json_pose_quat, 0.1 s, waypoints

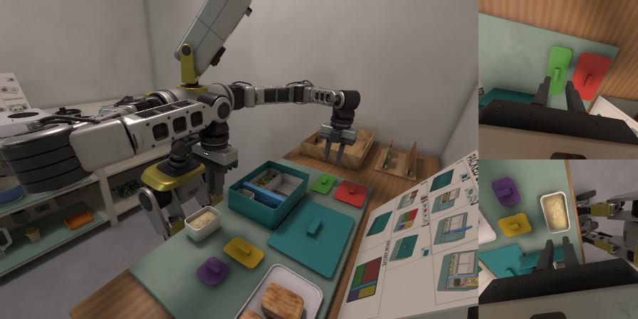R 288 -172 128, 1 1 -100, -100 7 0, 19. L 474 248 114, 0 1 -100, 100 -3 0, 30. Base. Camera 607 -533 449, -51 74 -44, 81 58 4
{"right": {"position": [0.288, -0.172, 0.128], "rotation": [0.004, -0.683, 0.730, 0.000], "gripper": 0.019}, "left": {"position": [0.474, 0.248, 0.114], "rotation": [0.004, -0.719, -0.695, -0.001], "gripper": 0.030}, "base": [0.000, 0.000, 0.000]}

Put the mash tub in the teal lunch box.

{"right": {"position": [0.280, -0.210, 0.103], "rotation": [0.000, -0.677, 0.736, -0.001]}}
